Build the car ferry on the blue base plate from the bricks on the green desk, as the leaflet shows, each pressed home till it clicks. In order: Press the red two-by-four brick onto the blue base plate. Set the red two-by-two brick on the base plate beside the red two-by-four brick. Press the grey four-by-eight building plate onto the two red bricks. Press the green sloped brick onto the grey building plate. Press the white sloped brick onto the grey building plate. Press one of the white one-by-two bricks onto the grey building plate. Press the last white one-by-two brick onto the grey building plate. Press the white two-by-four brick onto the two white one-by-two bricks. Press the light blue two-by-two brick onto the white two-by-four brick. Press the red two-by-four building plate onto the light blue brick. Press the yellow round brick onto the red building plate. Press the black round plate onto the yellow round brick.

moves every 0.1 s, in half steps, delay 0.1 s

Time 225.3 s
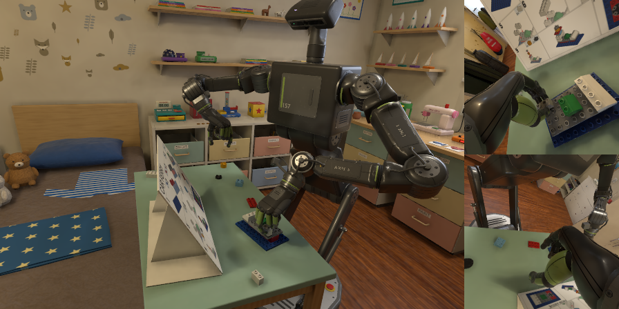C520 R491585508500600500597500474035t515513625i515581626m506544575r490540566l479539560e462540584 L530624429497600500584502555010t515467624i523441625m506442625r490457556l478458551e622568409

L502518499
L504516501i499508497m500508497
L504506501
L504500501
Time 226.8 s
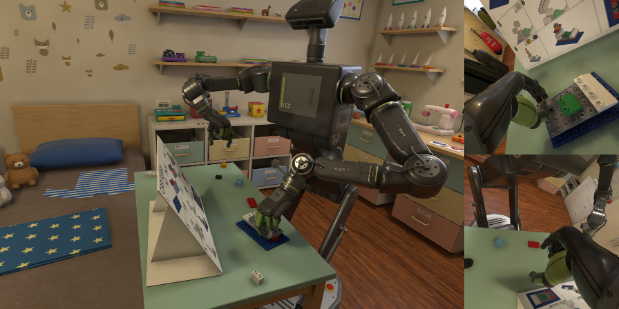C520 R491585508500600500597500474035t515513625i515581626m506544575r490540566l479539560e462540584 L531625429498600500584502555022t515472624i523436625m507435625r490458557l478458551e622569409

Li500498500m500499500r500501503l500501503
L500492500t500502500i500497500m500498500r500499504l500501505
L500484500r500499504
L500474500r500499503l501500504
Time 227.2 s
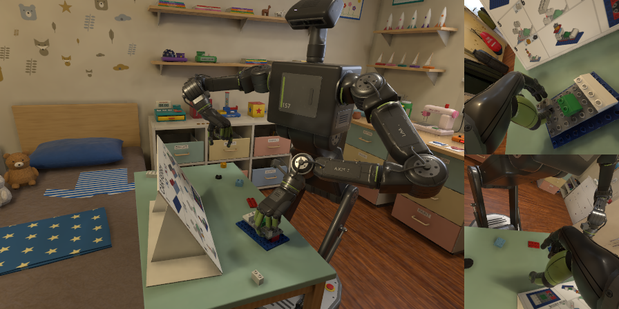C520 R491585508500600500597500474035t515513625i515581626m506544575r490540566l479539560e462540584 L530624429498600500584502555026t515474624i523433625m507432625r490459562l478460556e622568409

L500462500i500499500r500500502
L498458480t500502500i500498500m500498500r500501501
L494462445r500501501
L486472412501498498500
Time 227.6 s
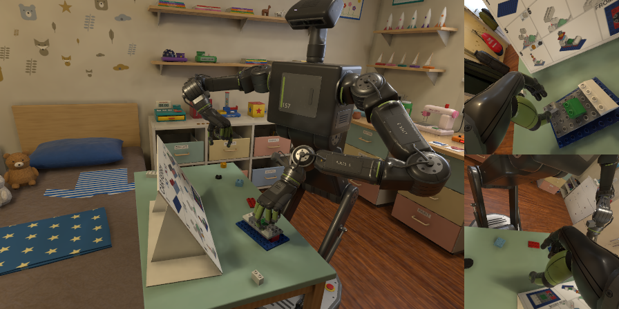C520 R491585508500600500597500474035t515513625i515581626m506544575r490540566l479539560e462540584 L530618428497600500584502555030t515475624i523431625m507431625r490459565l479461560e622566407

L477484392
L472498387t500500501e491472484
L472506387500498500500e481480487
L478518406e479492494
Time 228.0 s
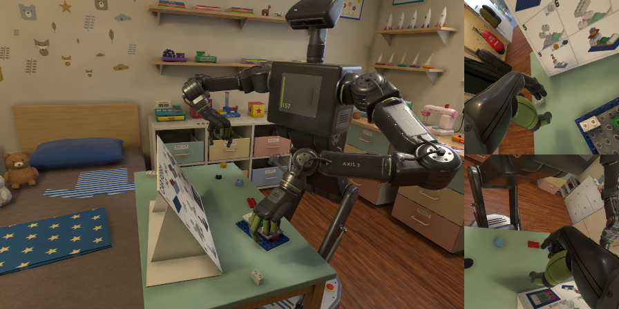C520 R491585508500600500597500474035t515513625i515581626m506544575r490540566l479539560e462541584 L525614406499600501583500555032t515477624i523430625m507429625r490459566l479461560e622559404

L485532436498498499500
L494532466
L499516490
hold
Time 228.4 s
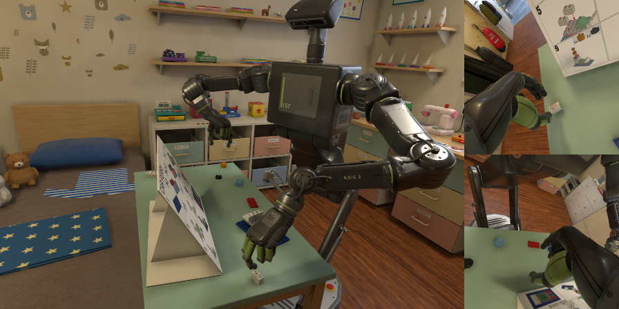C520 R491585508500600500597500474035t515513625i515581626m506544575r490540566l479539560e462540584 L521620391500600500582500557032t515477625i523430625m507429625r490459566l479461560e617559403

L502498501
hold
L501510502
L500532506
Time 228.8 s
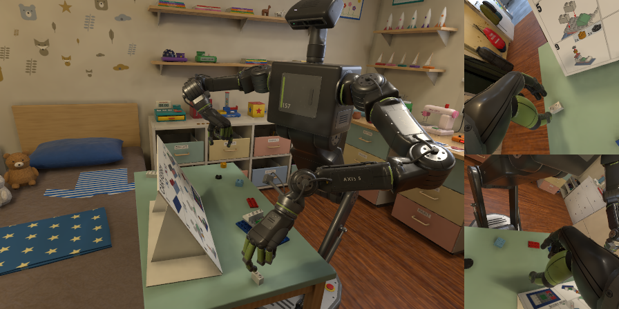C520 R491585508500600500597500474035t515513625i515581626m506544575r490540566l479539560e462540584 L521620390500600500582500557032t515477625i523430625m507429625r490459566l479461560e618559403

L500544506500502500500
L501542504
L502532501t500496499i500501500m500502500
L501522502t501489498i500504500m499505499r500500499l500500498
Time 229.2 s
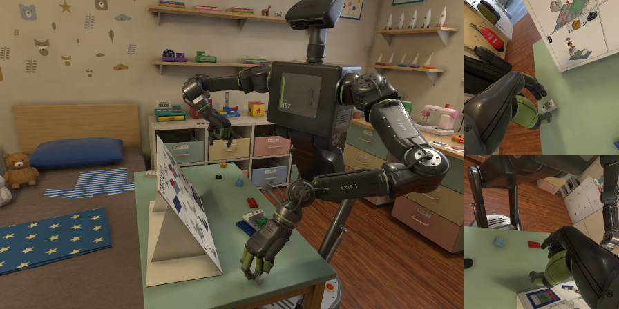C520 R491585508500600500597500474035t515513625i515581626m506544575r490540566l479539560e462540584 L521629391500600500583500556032t515477625i523430625m507429625r490459566l479461560e616563405

L501514502t500495499i500501500m500502499r500501500l500501500
Lt500503500i500501500m500501500r500500501
Lm500499501r500500501l500500501
Lt500499501i500504500m500504501
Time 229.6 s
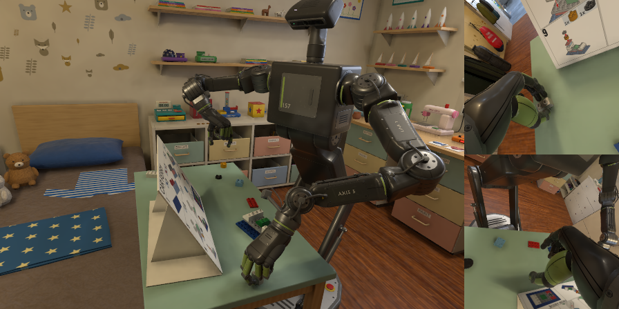C520 R491585508500600500597500474035t515513625i515581626m506544575r490540566l479539560e462540584 L521632391500600500583500556024t515471624i523432625m506432625r490460566l479461559e616564406

Li500504500
Lt500496500i500504500m500506500
Lt500495500i500505500m500506500
Lm500506500
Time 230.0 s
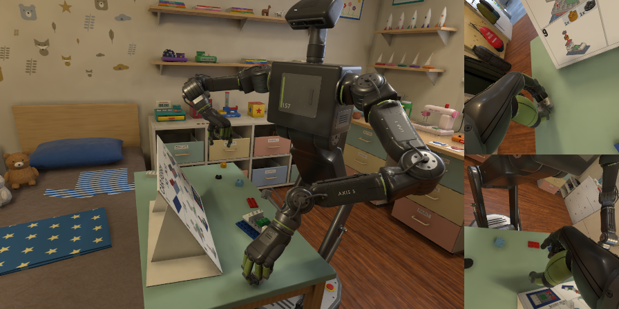C520 R491585508500600500597500474035t515513625i515581626m506544575r490540566l479539560e462540584 L521632391500600500583500556018t515470624i523436625m506438626r490460566l479461560e616564406

Lt500496500i500505500m500506500
Lt500501500i500505500m500501499
Lt500495498i500501499m500503498
Lt501486496i499504498m499506497r500500498l500500498
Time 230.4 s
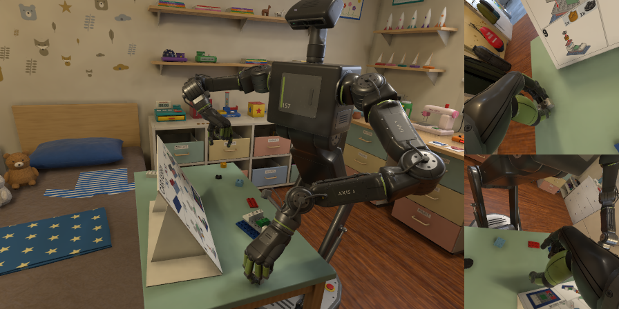C520 R491585508500600500597500474035t515513625i515581626m506544575r490540566l479539560e462540584 L521632391500600500583500556013t515469625i524440626m507441626r490460566l479461560e616564406

Lt502478493i499507497m499510496r500500497l501500497
Lt502478492i498509497m499511495r500500497
L502488501i498510497r500500497l501499497
L502472501r500500497
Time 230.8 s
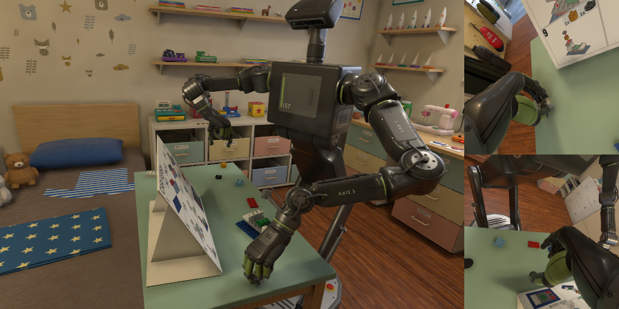C520 R491585508500600500597500474035t515513625i515581626m506544575r490540566l479539560e462540584 L521632391500600500583500556010t515466624i523440625m506442626r490460563l479461557e616564406

L500454500r500500497l500500498
L500444500r500500497l500500498
L500462500
L500484500i499511496r500499497l500499498
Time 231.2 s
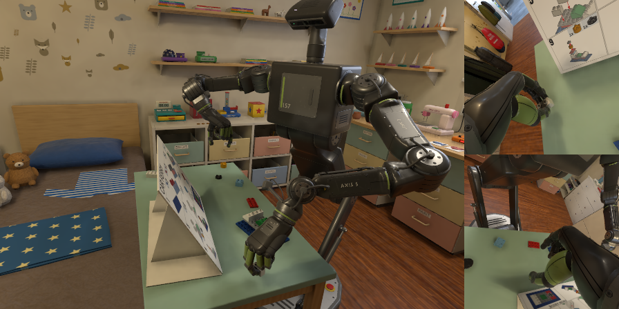C520 R491585508500600500597500474035t515513625i515581626m506544575r490540566l479539560e462540584 L521624391500600500583500556010t516466624i523440625m506442626r490460560l479460554e617561404

L502498501
hold
L504496505t501480493i498510496r499499499l500499499
L517480528
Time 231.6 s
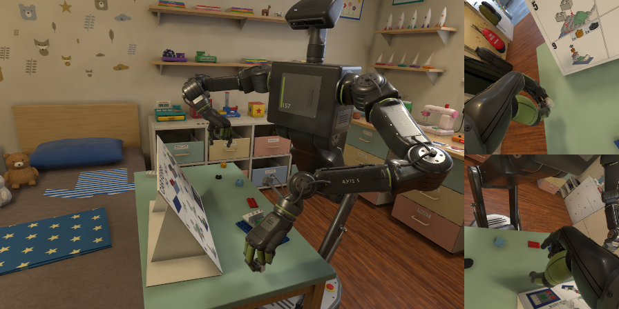C520 R491585508500600500597500474035t515513625i515581626m506544575r490540566l479539560e462540584 L521622391500600500583500556010t515466624i524440625m506442626r491459557l479459552e617560404

L533462555499502502500e537482497
L549460577r500498499l500500499e547480498
L557466589501504502500
L558476595501504502500
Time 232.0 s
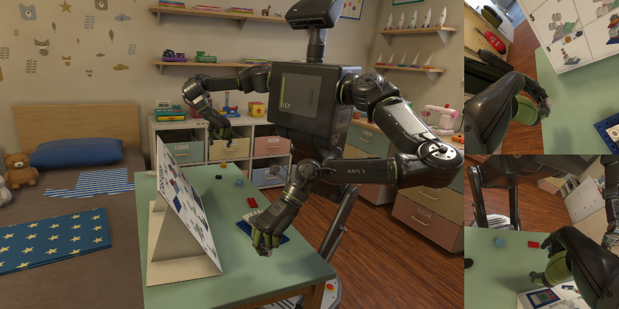C520 R491585508500600500597500474035t515513625i515581626m506544575r490540566l479539560e462540584 L527616401499600499583502555010t515466624i523440625m506442626r490458556l478458551e624558404

L555484598501504502500
L544498602501506502500
L533508603
L521520590501504502500
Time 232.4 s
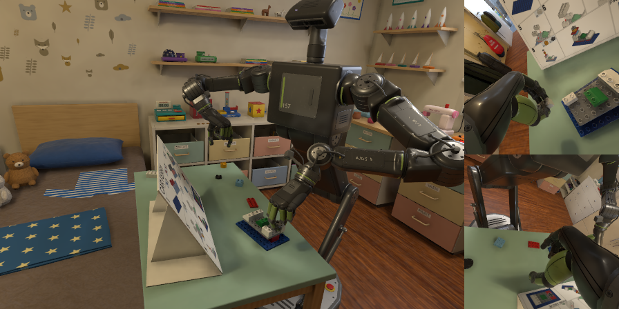C520 R491585508500600500597500474035t515513625i515581626m506544575r490540566l479539560e462541584 L539613423497600499585503552010t515466624i523440625m506442626r490457556l478458551e632559406

L515528569
L507530538e491524511
L502526514e495512506
L502518501e499504502
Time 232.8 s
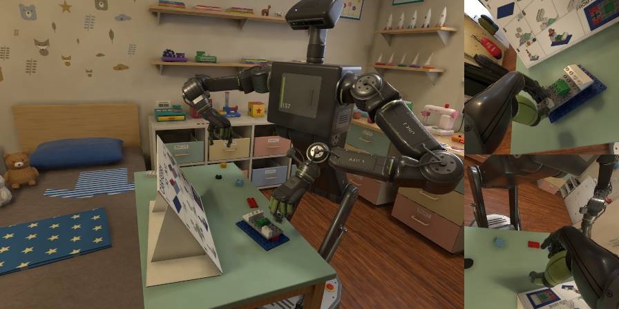C520 R491585508500600500597500474035t515513625i515581626m506544575r490540566l479539560e462541584 L542620437496600499586504551010t515466624i523441625m506442626r490457556l478458551e631566410

hold
hold
hold
L498498501499502498500
L494500500
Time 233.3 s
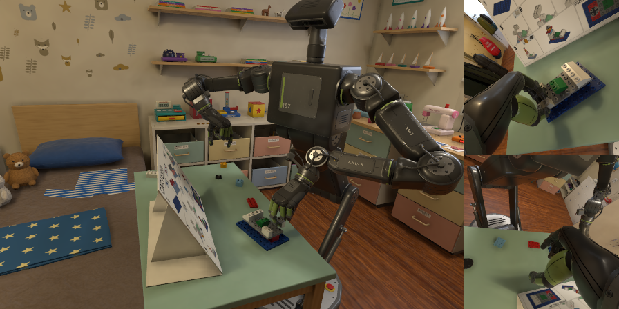C520 R491585508500600500597500474035t515513625i515581626m506544575r490540566l479539560e462541584 L542621437496600499586504551010t515466624i523441625m506442626r490457556l478458551e631567410

L495504497499500498500
L499504496
L501504496
L501506496
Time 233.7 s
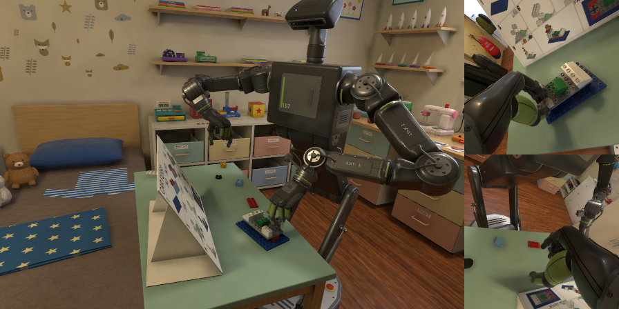C520 R491585508500600500597500474035t515513625i515581626m506544575r490540566l479539560e462541584 L541622437497600499586503550010t515466624i523441625m506442626r490457556l478458551e630567410

L501506496
L501506496
L502512499
L502516501
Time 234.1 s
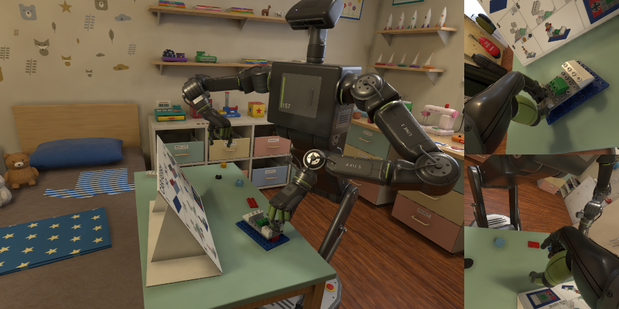C520 R491585508500600500597500474035t515513625i515581626m506544575r490540566l479539560e462541584 L540624436497600499586503550010t515466624i523441625m506442625r490457556l478458551e630567410

hold
hold
L504508501
L504504501
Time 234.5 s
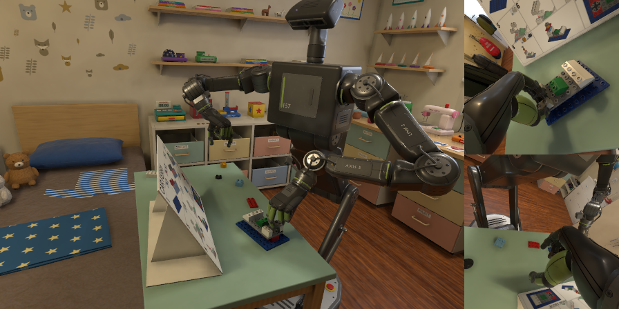C520 R491585508500600500597500474035t515513625i515581626m506544575r490540566l479539560e462541584 L540624436497600499586503550010t515466624i523441625m506442625r490457556l478458551e630568410

L502504501
L502504501
hold
hold
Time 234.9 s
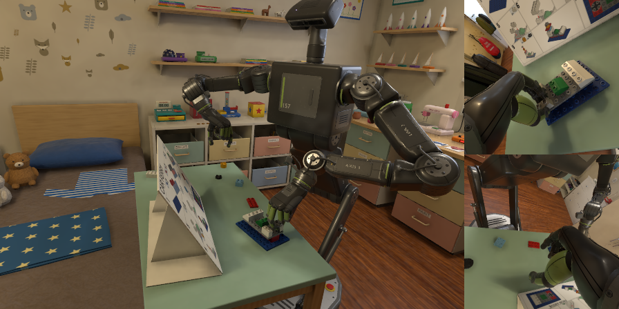C520 R491585508500600500597500474035t515513625i515581626m506544575r490540566l479539560e462541584 L540624436497600499586503550010t515466624i523441625m506442625r490457556l478458551e630568410

L504496505
L507490508500498500500
L504492505
L500500500
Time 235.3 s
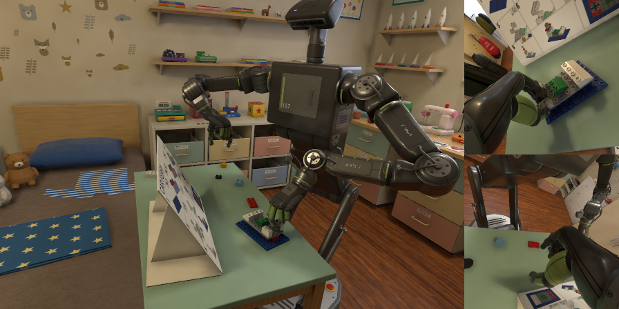C520 R491585508500600500597500474035t515513625i515581626m506544575r490540566l479539560e462541584 L541623436497600499586503551010t515466624i523441625m506442625r490457556l478458551e630568410

L499504496
L501504496
L501504496
L501506498
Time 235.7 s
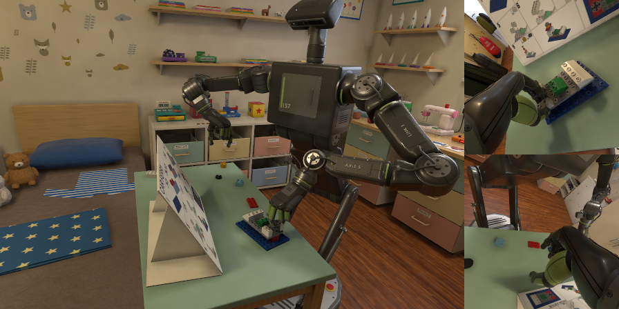C520 R491585508500600500597500474035t515513625i515581626m506544575r490540566l479539560e462541584 L541624436497600499586503551010t515466624i523441625m506442625r490457556l478458551e630568410

L502510499
L502516499
L502514499
hold
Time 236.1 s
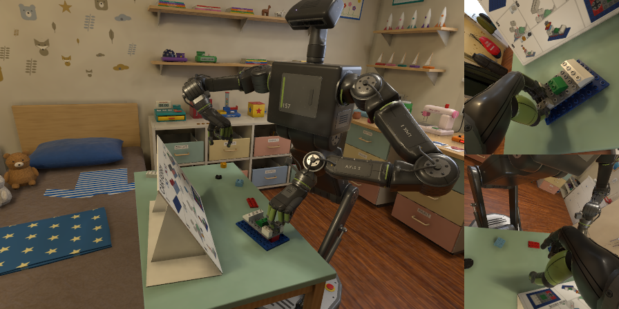C520 R491585508500600500597500474035t515513625i515581626m506544575r490540566l479539560e462541584 L540625436497600499586504551010t515467624i523441625m506443625r490457556l478458551e630568411

L504506499t501479492m500509496
L504502499
L502502499
hold
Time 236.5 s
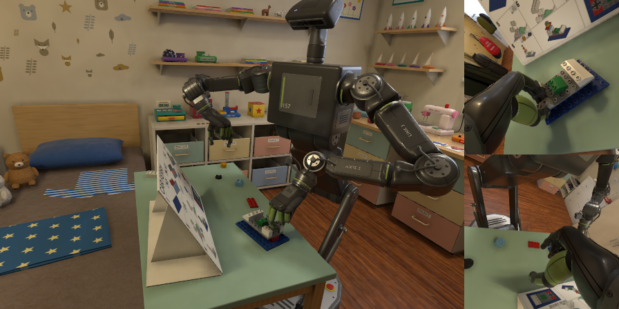C520 R491585508500600500597500474035t515513625i515581626m506544575r490540566l479539560e462541584 L540625436497600499586503551010t515467624i523441625m506442625r490457556l478458551e630568411

hold
Ri501501500
Rt499494501i502507501m499501511
Rt499485501i505514501m499512533
Rt500479499i506521499m499541546
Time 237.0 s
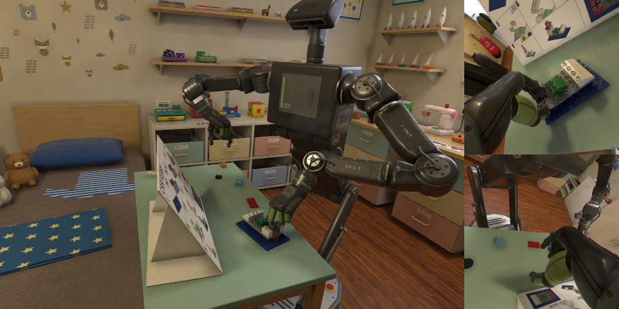C520 R491585508500600500597500474037t515511625i516583626m506543578r490540566l479539560e462541584 L540625436497600499586503551010t515467624i523441625m506442625r490457556l478458551e630568411

Rt501482497i505516498m501554535
Ri504509498m501547515
Rt500496499m501525502
hold
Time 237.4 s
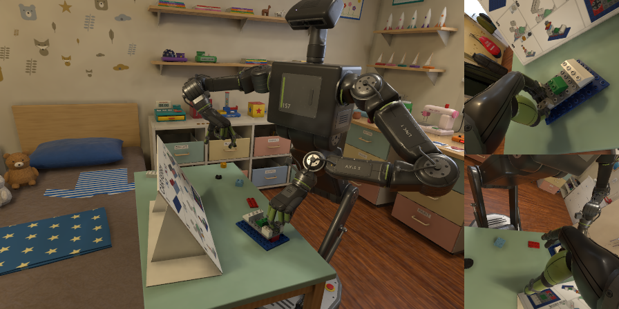C520 R491585508500600500597500474096t515488623i523605625m506601626r490540566l479539560e462541584 L540625436497600499586503551010t515467624i523441625m506442625r490457556l478458551e630568411

hold
hold
R467506514500518500500t500511502i500488501m500489500 Lt500489497i500505499m500505499
R432514529500536500500 L502500499t501500500i500501500m500501500
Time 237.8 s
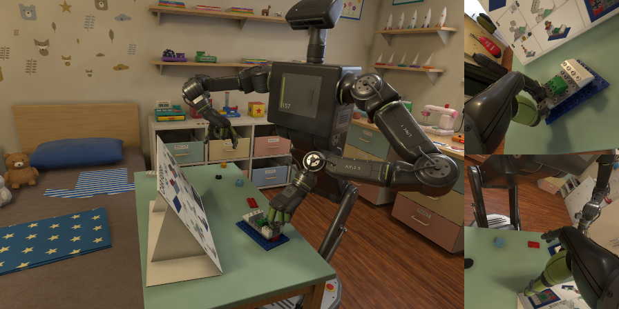C520 R490585508500600500596500473096t515489623i523605625m506605626r490540566l479539560e462541584 L540625436497600499586503551010t515467624i523441625m506442625r490457556l478458551e630568411

R414524539500544500500t500514501i500489500m500489500 L502492501t500502500i500498500m500498500
R406534541500548500500t500510500i500490500m500489500 L502484501t500504500i499496500m500496500
R402540542500552500500t500508500i500489500m500489500 L500468500t499507500i500491500m500489500r500501502l500501501
R404542542500552500500t500509500i500490500m500488500 L503456495r500504504l501502505
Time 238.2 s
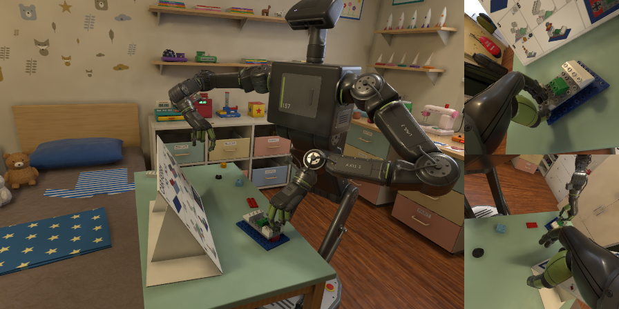C520 R468592518501600500578499437065t515506625i523585626m506587626r490540566l479539560e469535600 L541621436497600499586503551021t515472624i523436625m507437625r490457556l478459551e630567410

R404542542501550502500t500509500i500497500m500495500 L514444479500498500500t500504500r500501505l501501504e511460482
R406540541501550502500t500503500 L525436459501496498500r500501503l501502504
R404540542501550502500t500507499i500493499m500493499r500500499l500500499 L539434436501494498500r500499504l500501504
R406540541501550502500t500502499i500497499m500497499r500500501l501500500 L549440422501492498500l500500504
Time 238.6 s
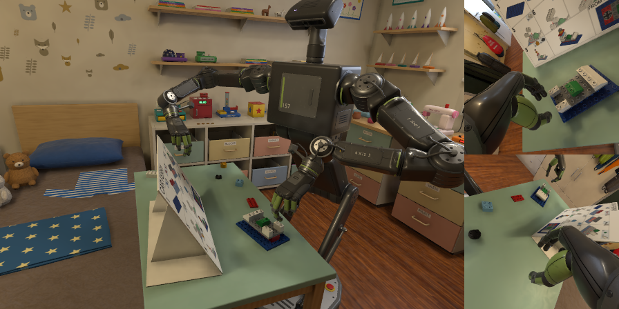C520 R449601526501600500553500415053t515513625i523581626m506581626r490540566l479539560e472533604 L544610430498600499585502553030t515476624i523431625m507430626r490459561l479461556e633560407

R406542541501550502500t501512498i500493499m500493498r500500499l500500499 L553442419501492498500r500500503
R408542541501550502500t500499500i500502500m500502500r500500501l500500501 L545446428501494498500
R413544537501546502500 L526466456502496499500r500501501
R420546533501540502500 L510488484r500501501
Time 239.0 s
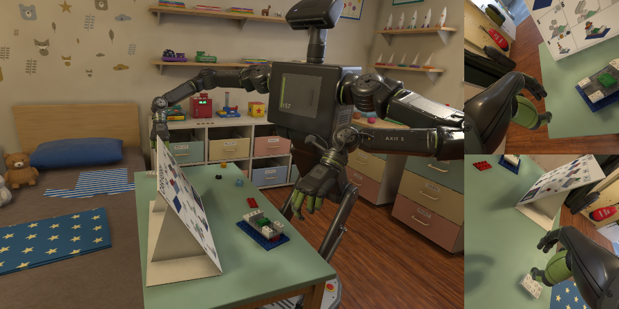C520 R426611537500600500514500401045t515518624i523577625m506578625r490540566l479539560e472535603 L554598413500600500582500557031t515476624i523431625m507430626r490459565l478461559e649541408

R441546524501532502500 Lr500501501
R464542513498520501500 Lr500500501
R485526507500510500500
hold
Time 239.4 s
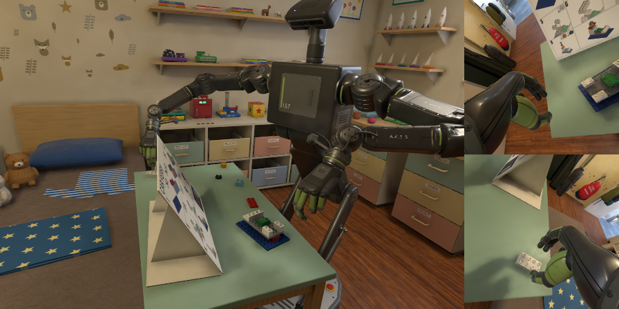C520 R416620541501600500498500400048t515516624i523578625m506579625r490540566l479539560e471539601 L554598413500600500582500557031t515476624i523431625m507430626r490460566l478461559e649541408

R501496498501500502500
hold
hold
R504498499
R502512499e499500496
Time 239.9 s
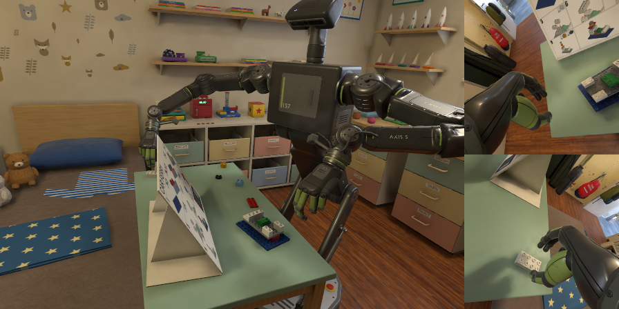C520 R416620541500600500497500400048t515516624i523578625m506579625r490540566l479539560e470540600 L554598413500600500582500557031t515476624i523431625m507430626r490460566l478461559e649541408

R501538498e490514482
R501550496 L502498499
R499544498
R500532500t500504500i500499500m500499500r500500499l500500499
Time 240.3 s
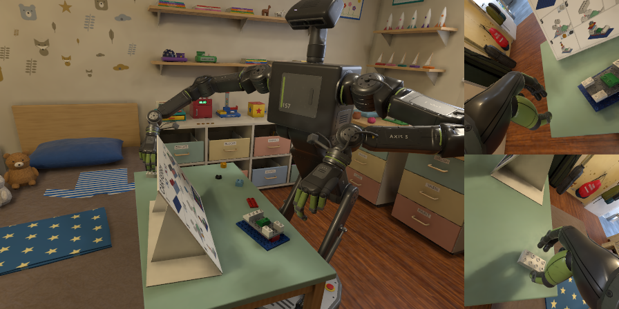C520 R416627540500600500497500400048t515516624i523578625m506579625r490540566l479539560e469542597 L554598413500600500582500557031t515476624i523431625m507430626r490460566l478461559e649541408

R502522499t501513498i500495500m500495499r500500498l500500498
R502512501t500505499i500498500m500498500r500500499l501500500
Rt500497500r500500501
Rl500500501
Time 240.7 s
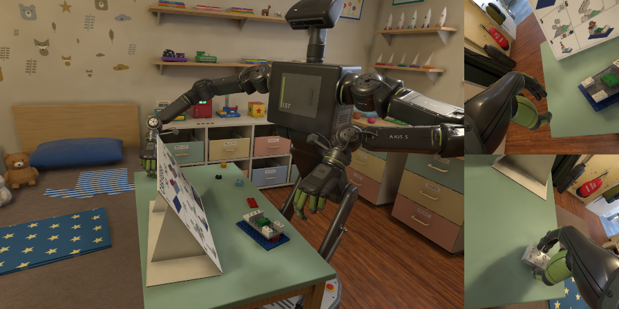C520 R416633540500600500497500400036t516524623i523575625m506575624r490540565l479539559e469546595 L554598413500600500582500557031t515476624i523431625m507430626r490460566l478461559e649541408

R502498499t500502501i500496501m500496501
Rt500504500i500496500
Rt500504500i500495500m500495500
Rt500504500i500494500m500494500
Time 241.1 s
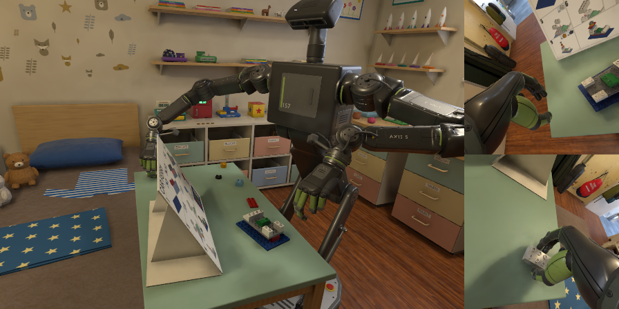C520 R416633540500600500497500400035t515523624i523572625m506572626r490540566l478539560e469546595 L554598413500600500582500557031t515476624i523431625m507430626r490460566l478461559e649541408

Rm500494500
Rt500503500i500495500m500495500
Rt500505499i500497499m500498499
Rt501517496i499493498m500493497r500500497l501500498
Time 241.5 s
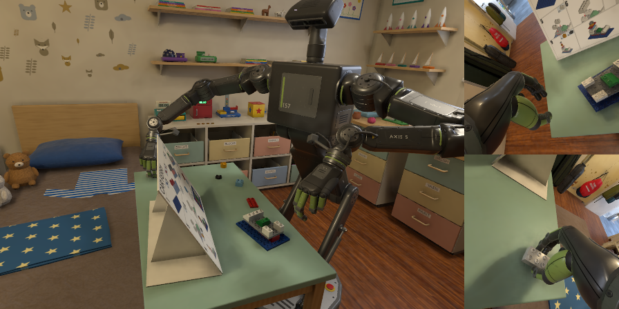C520 R416633540500600500497500400029t515524625i523567626m506567626r490540566l478539560e469546595 L554598413500600500582500557031t515476624i523431625m507430626r490460566l478461559e649541408

Rt502527491i499488496m500488495
Rt503529490i498486496m500487495r500500497l501500497
R502496499t503529490i498485495m499485494r500500497
R502486499r500500497l501500497
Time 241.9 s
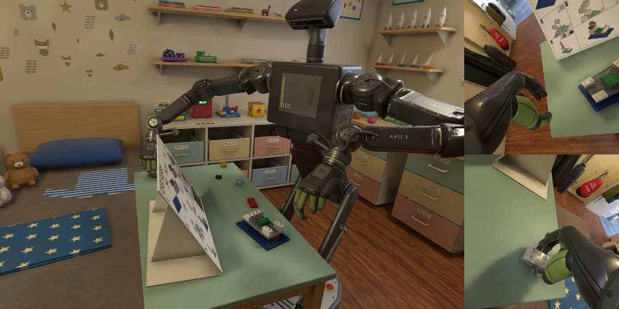C520 R416633540500600500497500400026t515526624i524567625m507567625r490540563l479539557e469546595 L554598413500600500582500557031t515476624i523431625m507430626r490460566l478461559e649541408

R502472499r500500497
R502454499r500500497l500500498
R501444502i499485496r500500497l500500498
R501460502
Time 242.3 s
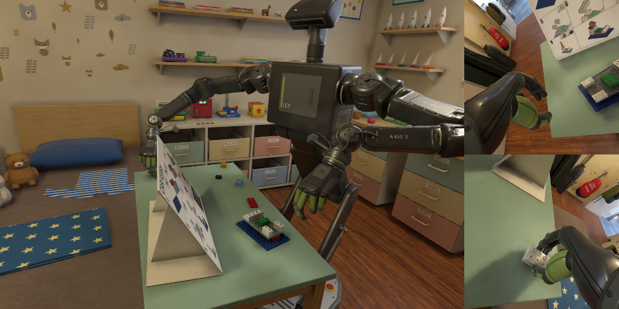C520 R416626540500600500497500400026t515526624i523567625m506567625r491540559l479539554e469541598 L554598413500600500582500557031t515476624i523431625m507430626r490460566l478461559e649541408

Rr499501498l500501498
hold
R502498499
R507494496r500502499l500501499
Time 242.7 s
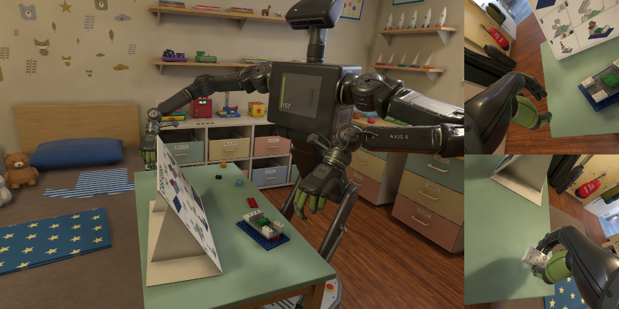C520 R416623540500600500497500400026t515526624i524567625m506567625r490540557l479540552e470541599 L554598413500600500582500557031t515476624i523431625m507430626r490460566l478461559e649541408

R534480481500498500500
R565466466500494500500
R588466452500490500500
R600474444500488500500
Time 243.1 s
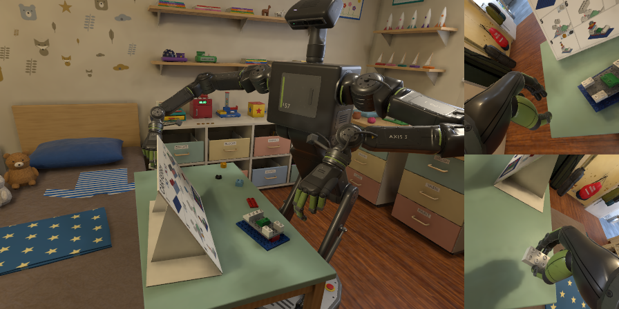C520 R425619535500600500500500400026t515526624i524567625m506567625r490542556l478541551e472536603 L554598413500600500582500557031t515476624i523431625m507430626r490460566l478461559e649541408

R605480439500486500500
R604484437500486500500
R601488434499488498500
R601488434499488498500
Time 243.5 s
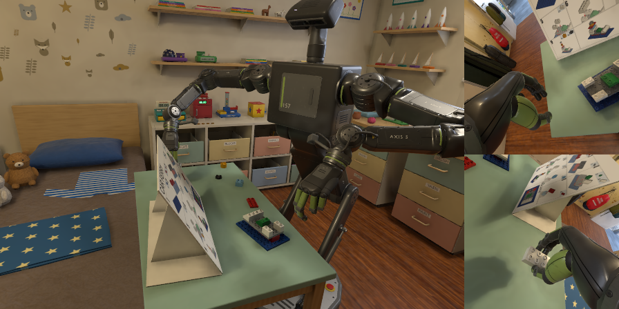C520 R445615523499600501509501400026t515526624i524567625m506567625r490542556l478541551e473534604 L555598413500600500582500557031t515476624i523431625m507430626r490460566l478461559e649541408

R600488432499486498500
R599490428500486500500
R594490425500486500500e473530454
R591490422499486498500e470534442
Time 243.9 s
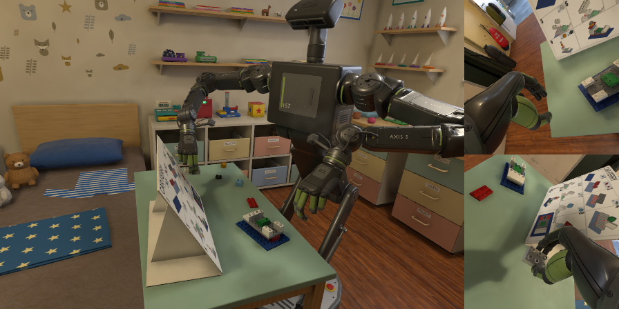C520 R466613508500600501519501402026t515526624i524567625m506567625r490542556l478541551e470539600 L555598413500600500582500557031t515476624i523431625m507430626r490460566l478461559e649541408

R588490419500486500500e472548429
R588492417500486500500
R583490416500486500500
R583490414500486500500
